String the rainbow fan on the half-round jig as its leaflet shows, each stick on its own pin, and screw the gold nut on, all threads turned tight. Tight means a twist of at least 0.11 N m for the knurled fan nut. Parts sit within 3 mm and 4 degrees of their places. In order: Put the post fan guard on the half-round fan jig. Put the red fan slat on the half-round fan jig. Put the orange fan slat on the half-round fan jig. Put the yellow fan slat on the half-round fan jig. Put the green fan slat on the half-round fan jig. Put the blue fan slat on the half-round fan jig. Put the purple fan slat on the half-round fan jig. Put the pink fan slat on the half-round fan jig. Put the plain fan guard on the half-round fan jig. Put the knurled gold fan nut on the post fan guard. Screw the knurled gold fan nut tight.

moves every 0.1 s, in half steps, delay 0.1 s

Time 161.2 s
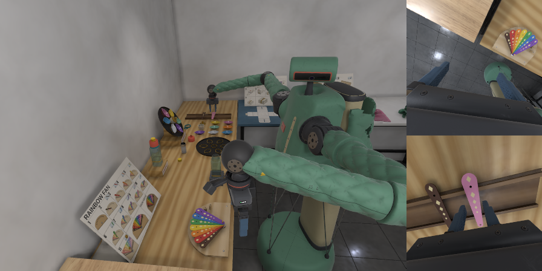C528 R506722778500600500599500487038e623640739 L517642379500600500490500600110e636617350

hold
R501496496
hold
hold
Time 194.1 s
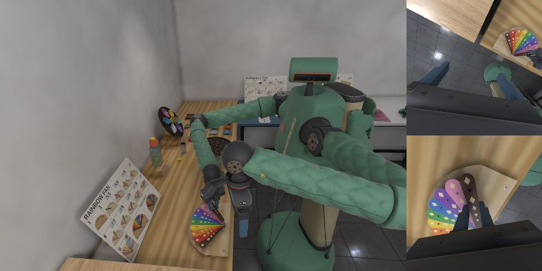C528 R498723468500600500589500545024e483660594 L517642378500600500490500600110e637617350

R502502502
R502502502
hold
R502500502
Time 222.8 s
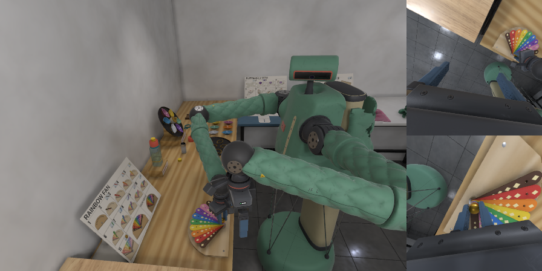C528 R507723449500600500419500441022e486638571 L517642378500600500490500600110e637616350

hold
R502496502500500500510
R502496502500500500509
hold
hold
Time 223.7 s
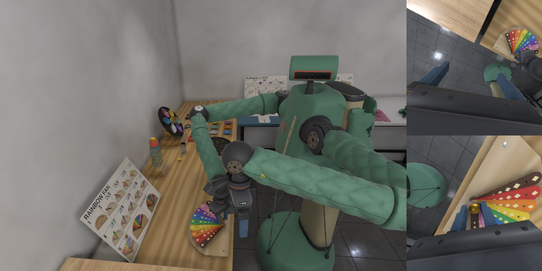C528 R507723449500600500425500434031e486638571 L517642378500600500490500600110e637617350

R502496502500398500500
R502496500500392500500
R502496500500392502500
R502496502500392502500
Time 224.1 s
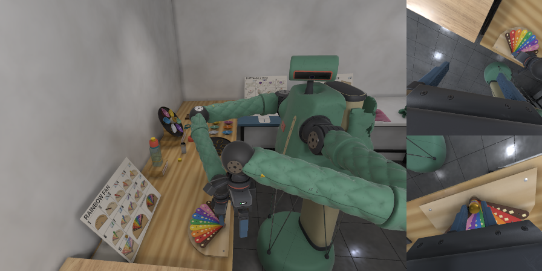C528 R507723449500600500488500401031e486639571 L517642378500600500490500600110e637617350

R502496502500394500500
R502496502500392500500
R502498502500392500500
R502498502500394500500
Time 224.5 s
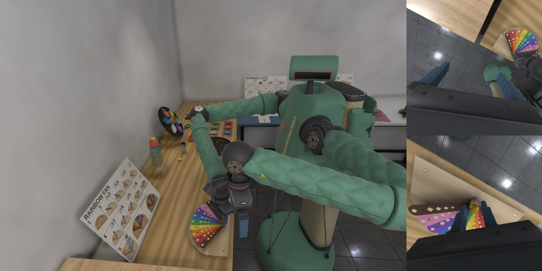C528 R507723449500600500564500423031e486639571 L517642378500600500490500600110e637616350

R502496502500392500500
R502496502500392500500
R502496502500394500500
R502496502500392500500
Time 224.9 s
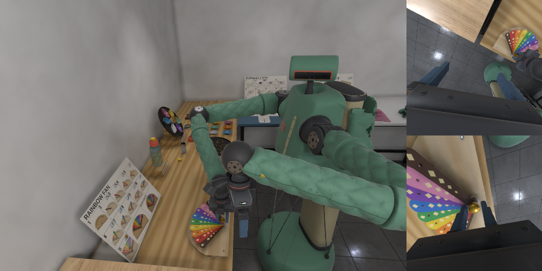C528 R507723449500600500600500493031e486639571 L517642378500600500490500600110e637616350

R502496502500394500500
R502496502500394500500
R502496500500390500500
R502498500500390500500
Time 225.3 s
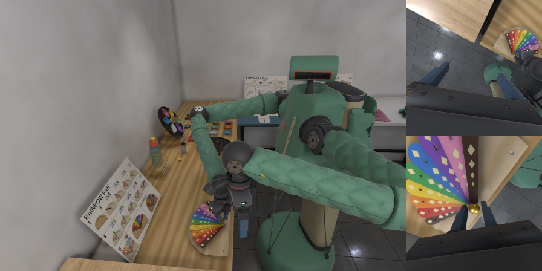C528 R507723449500600500574500567031e486639571 L517642378500600500490500600110e637616350

R502498502500392500500
R502496502500392500500
R502496502500392500500
R502496502500392500500
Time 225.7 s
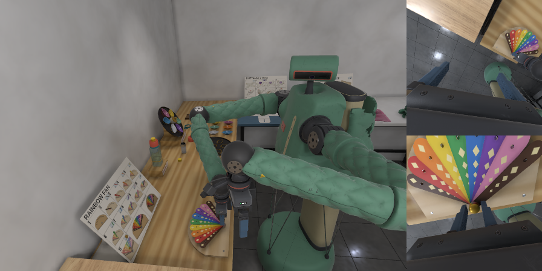C528 R507723449500600500501500600031e486639571 L517642378500600500490500600110e637616350

R502496502500394500500
R502496502500392500500
R502498502500392500500
R502498502500402500500
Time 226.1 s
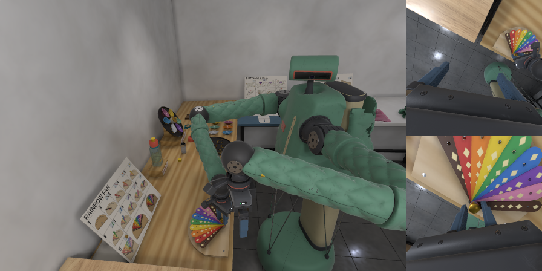C528 R507723449500600500428500569031e486639571 L517642378500600500490500600110e637616350

R502496500500412500500
R502496500500434500500
R502496502500458500484
R502496502500480500500
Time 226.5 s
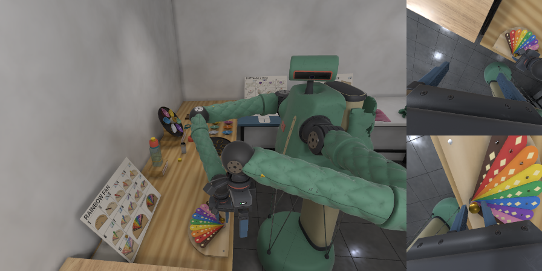C528 R507723449500600500401500512031e486640571 L517642378500600500490500600110e637617350

hold
hold
hold
R502498502500526500500
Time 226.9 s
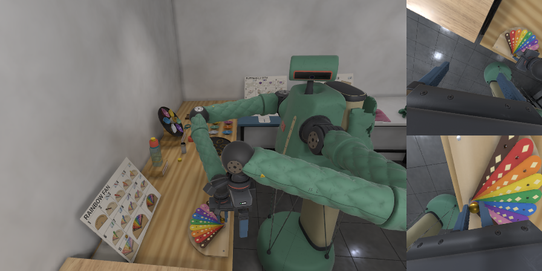C528 R507723449500600500400500503023e486640571 L517642378500600500490500600110e637616350

R502498502500560500490e502502490
R502498502500586500500
R502498502500600500500
R502498502500606500500
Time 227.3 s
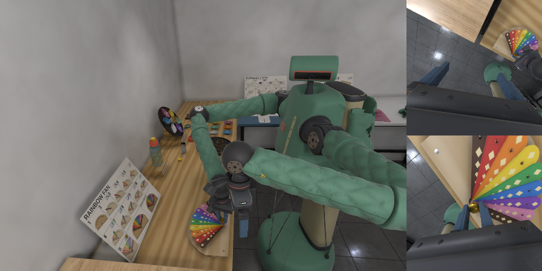C528 R507723449500600500413500549023e486639571 L517642378500600500490500600110e637617350

R502498502500606500500
R502498502500608500500
R502498502500610500500
R502498502500608502500
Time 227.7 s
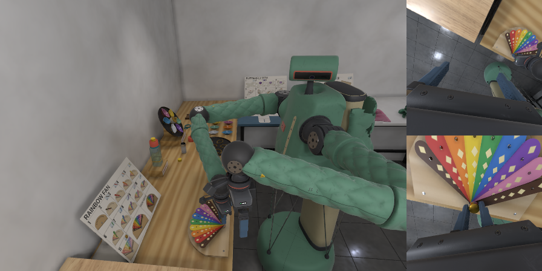C528 R507723449500600500475500597023e486639571 L517642378500600500490500600110e637616350

R502498502500608502500e502504490
R502498502500606500500
R502498502500606500500
R502498502500606500500
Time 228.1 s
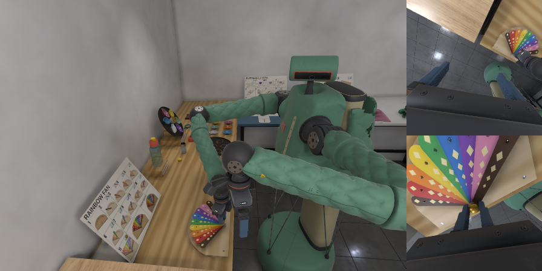C528 R507723449500600500553500585023e486639571 L517642378500600500490500600110e637616350

R502498502500608500500e503502488 Le495490503
R502498502500610502500
R502498502500610502500
R502498502500610500500
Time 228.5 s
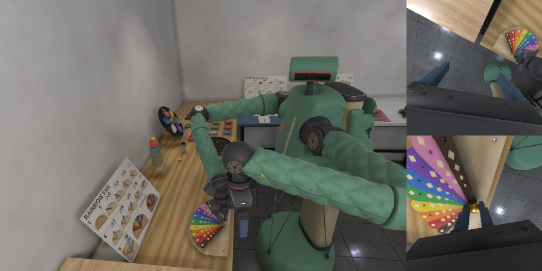C528 R507723449500600500598500519023e486638571 L517642378500600500490500600110e637616350

R502498502500606500500
R502498502500606500500
R502498502500606500500
R502498502500610500500
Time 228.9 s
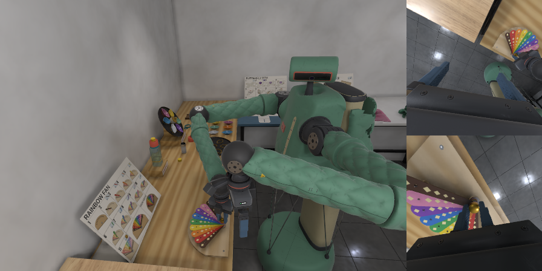C528 R507723449500600500582500443023e486638571 L517642378500600500490500600110e637616350

R502498502502610500500
R502498502502608500500
R502498502500608500500
R502498502500610500500e503504488
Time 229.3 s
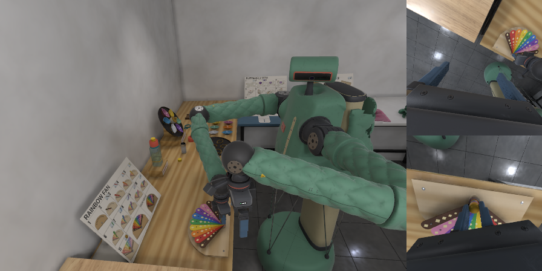C528 R507723449500600500515500401023e486638571 L517642378500600500490500600110e637616350

R502498502500610500500
R502498502500602500500
R502498502500594500500
R502498502502572500500
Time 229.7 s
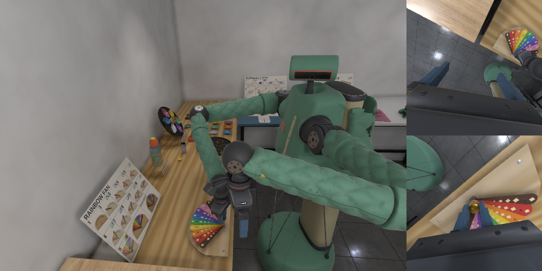C528 R507723449500600500440500420023e486638571 L517642378500600500490500600110e637617350

R502498502502546500500
R502498502500522500500
R502498502500508500500
hold
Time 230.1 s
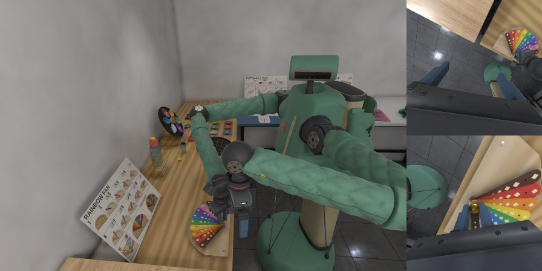C528 R507723449500600500419500442023e486638571 L517642378500600500490500600110e637616350

hold
R502498502500500500510
R502498502500500500508
hold
hold
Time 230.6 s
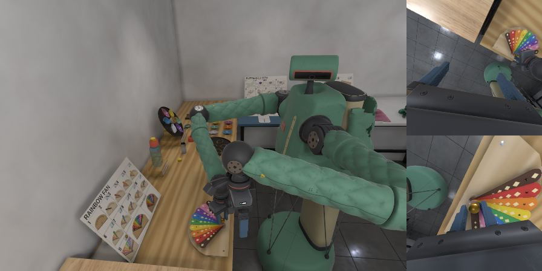C528 R507723449500600500418500442031e486638571 L517642378500600500490500600110e637616350

R502496502500480500500
R502496502500448500500
R502498502500420500500
R502498502500402500500
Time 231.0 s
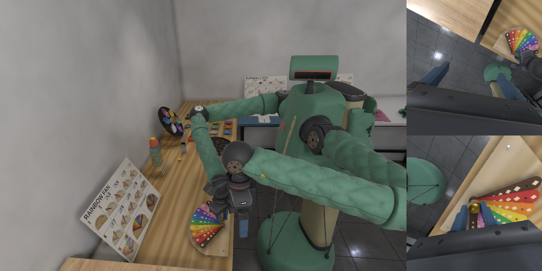C528 R507723449500600500430500428031e486638571 L517642378500600500490500600110e637617350

R502496500500396500500
R502496500500394500500
R502498502500392502500
R502498502500392502500
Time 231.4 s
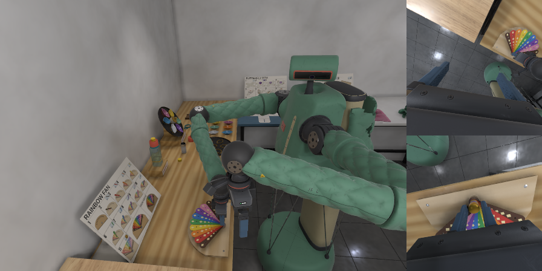C528 R507723449500600500499500400031e486639571 L517642378500600500490500600110e637616350

R502496502500392500500
R502496502500392500500
R502496502500394500500
R502498502500392500500
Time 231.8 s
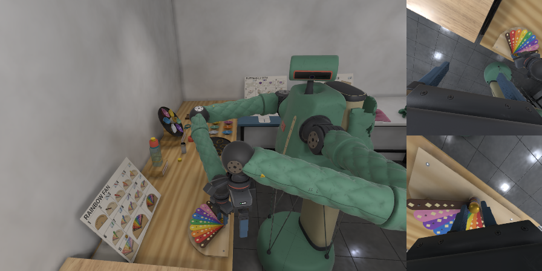C528 R507723449500600500572500431031e486639571 L517642378500600500490500600110e637616350

R502498502500392500500
R502496502500394500500
R502496502500392500500e502502490
R502498502500394500500
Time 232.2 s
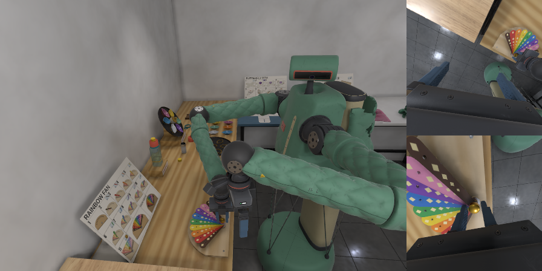C528 R507723449500600500600500506031e486639571 L517642378500600500490500600110e637616350

R502498500500392500500
R502498500500390500500
R502496502500394500500
R502496502500392500500
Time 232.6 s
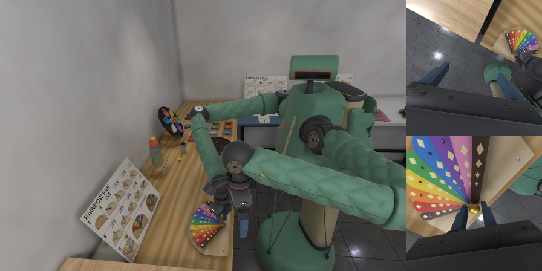C528 R507724449500600500565500576031e486638570 L517642378500600500490500600110e637617350

R502496502500392500500
R502498502500394500500
R502498502500392500500
R502496502500394500500
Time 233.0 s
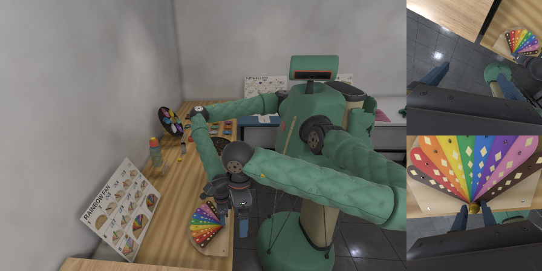C528 R507724449500600500489500599031e486639571 L517642378500600500490500600110e637616350

R502496502500392500500
R502498502500392500500
R502498502500398500500
R502496502500406500500
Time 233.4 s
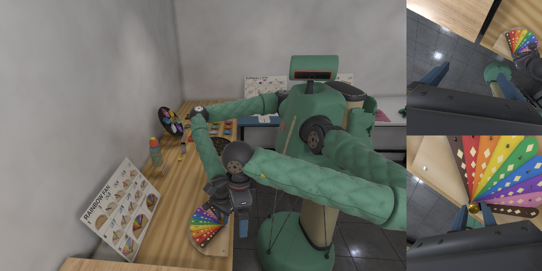C528 R507724449500600500420500560031e486639571 L517642378500600500490500600110e637617350

R502496502500424500500
R502496500500448500500
R502498500500472500485
hold
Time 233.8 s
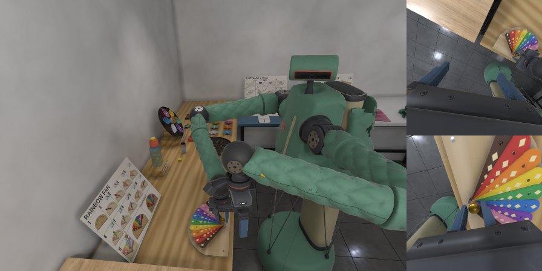C528 R507724449500600500400500508031e486639571 L517642378500600500490500600110e637617350

hold
hold
hold
hold
R502496502500512502500
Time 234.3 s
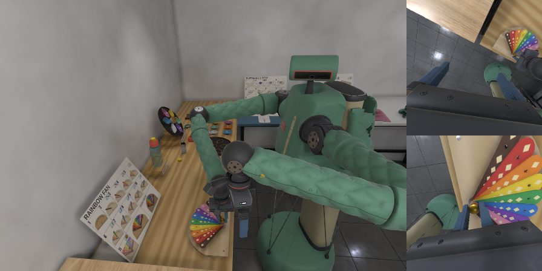C528 R507724449500600500400500503023e486639571 L517642378500600500490500600110e637616350

R502496502500544502490e503500488
R502496502500576500500
R502496502500594500500
R502496502500604500500
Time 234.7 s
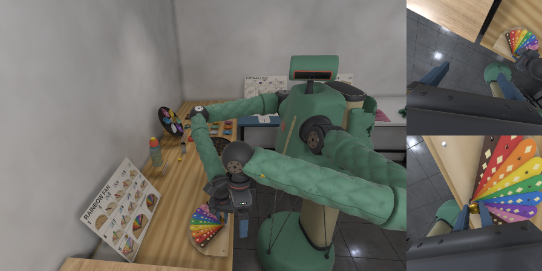C528 R507724449500600500406500533023e486639571 L517642378500600500490500600110e637617350

R502496502500606500500
R502498502500610500500
R502498502500606500500
R502496502500608500500
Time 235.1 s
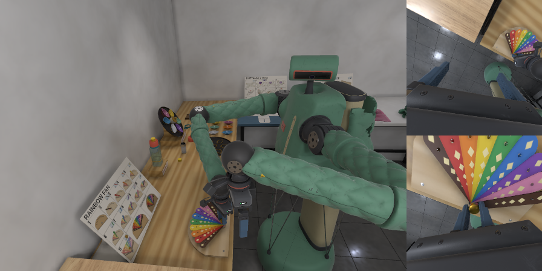C528 R507724449500600500458500591023e486639571 L517642378500600500490500600110e637616350

R502496502500610500500e502502490
R502498502500610502500
R503498503500608502500
R503496503500608500500
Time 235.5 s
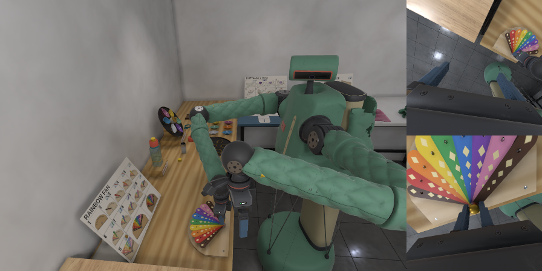C528 R507724449500600500537500593023e486638571 L517642378500600500490500600110e637617350

R502496502500608500500
R502498502500606500500
R502498500500608500500
R502498502500606500500
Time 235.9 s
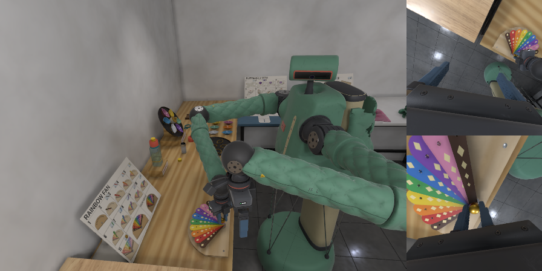C528 R507724449500600500593500536023e486639571 L517642378500600500490500600110e637616350

R502498502500608500500
R502498502500608500500
R502496502500608500500e503502488
R502496502500608500500
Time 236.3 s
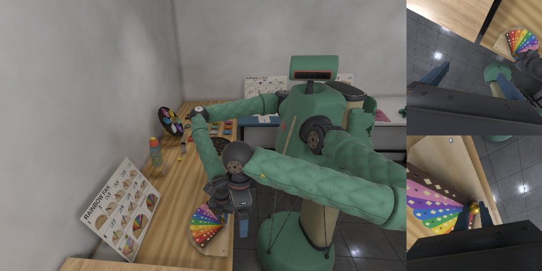C528 R507724449500600500591500458023e486639571 L517642378500600500490500600110e637616350

R502498500500608500500
R502498502500610500500
R502498502500606500500
R502498502500608500500
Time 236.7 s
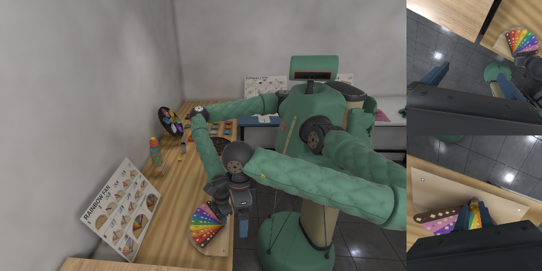C528 R507724449500600500532500405023e486639571 L517642378500600500490500600110e637616350

R502498502500608500500
R502498502500606500500
R502498502500596500500
R502498502500582500500e504500484
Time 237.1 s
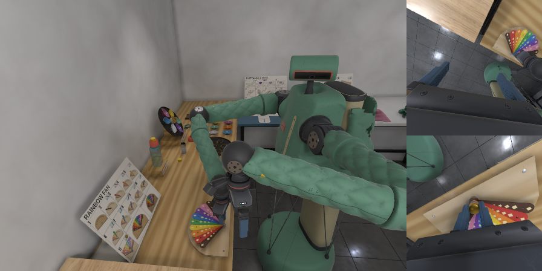C528 R507724449500600500454500411023e486640571 L517642378500600500490500600110e637616350

R502498502500556500500
R502498502500532500500
R502498502500514500500
hold
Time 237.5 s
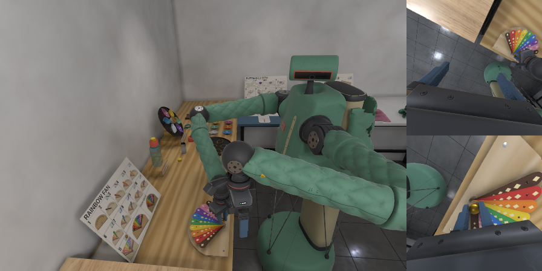C528 R507724449500600500420500440023e486638571 L517642378500600500490500600110e637616350

hold
R502498502500500500510
R502498502500500500508
hold
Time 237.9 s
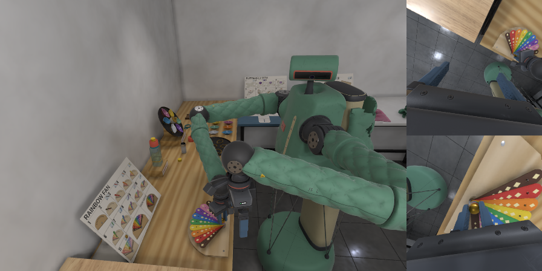C528 R507724449500600500419500442027e486639571 L517642378500600500490500600110e637616350

R502496502
R502496502500492500500
R502496502500462500500
R502496502500430500500
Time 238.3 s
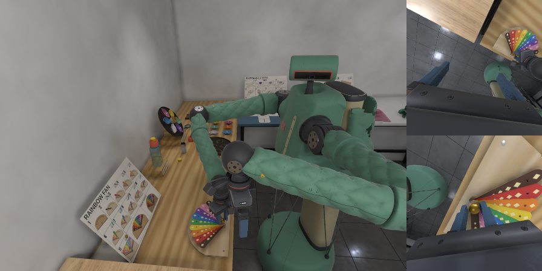C528 R507724449500600500420500440031e486639571 L517642378500600500490500600110e637617350

R502496502500408502500
R502496502500396502500
R502496500500394500500
R502496500500390500500
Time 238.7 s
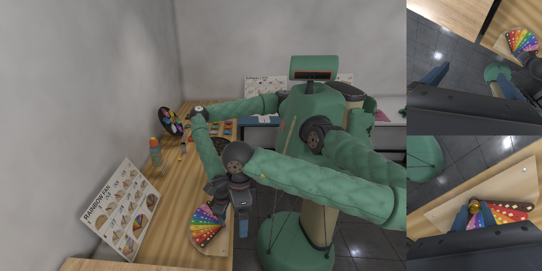C528 R507724449500600500471500404031e486639571 L517642378500600500490500600110e637617350

R502498502500390500500
R502498502500394500500
R502496502500394500500
R502496502500394500500
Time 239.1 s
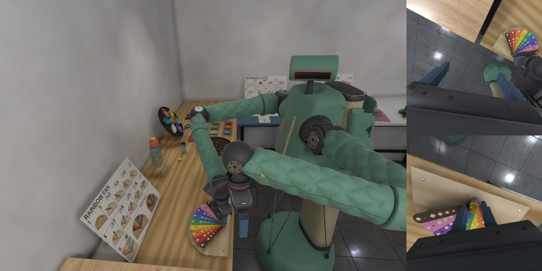C528 R507724449500600500551500414031e486639571 L517642378500600500490500600110e637616350

R502496502500392500500
R502496502500394500500
R502496502498392500500
R502498502498392500500
